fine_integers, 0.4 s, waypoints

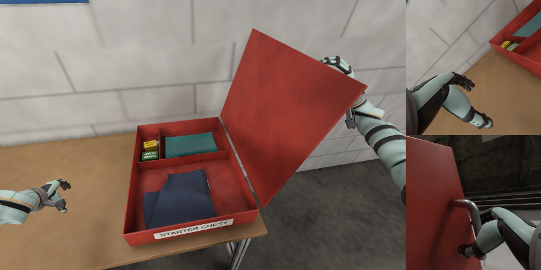R 524 -454 1364, 57 82 7, 0 -9 100, 47, tips 13 10 104, 18 72 105, 4 67 105. L 493 372 1013, 14 -3 -99, -98 -16 -13, 71, tips 12 3 105, 18 -81 105, 3 -81 105. Base. Head -11 40. Camera 78 -18 1573, 75 -15 -65, -20 -98 0
52406,-45381,136378,6169,17937,19638,4669,1299,1028,10448,1758,7181,10535,385,6732,10535,49276,37173,101292,-23357,19900,-1914,7063,1226,251,10459,1760,-8093,10537,340,-8051,10523,0,0,0,-1990,7013

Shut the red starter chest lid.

52421,-45344,136350,6167,17947,19630,3733,1303,1639,10448,1837,7197,10535,387,5918,10533,49298,37181,101278,-23359,19903,-1922,7040,1232,243,10462,1756,-8131,10525,341,-8033,10523,6,10,1,-1988,7013
